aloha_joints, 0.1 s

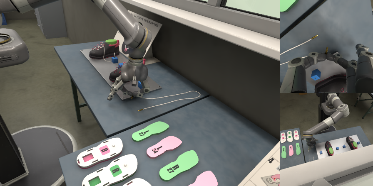R joints 8 68 -65 91 45 84 109, 474 -434 53, 4 6 -100, -74 68 1, 0, tips 0 -12 158, 30 100 175, 0 8 161, -30 98 176. Torso joints 755. Base. Camera 50 -923 532, 56 59 -58, 76 -64 9
[0.134, 1.190, -1.140, 1.582, 0.784, 1.460, 1.899, 0.00, 0.000, -0.012, 0.158, 0.030, 0.100, 0.175, 0.000, 0.008, 0.161, -0.030, 0.098, 0.176, 0.755, 0.000, 0.000, 0.000]

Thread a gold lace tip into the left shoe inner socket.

[0.103, 1.083, -1.100, 1.665, 0.714, 1.358, 1.573, 0.00, 0.000, -0.005, 0.154, 0.030, 0.100, 0.175, 0.000, -0.005, 0.153, -0.030, 0.098, 0.175, 0.754, 0.000, 0.000, 0.000]
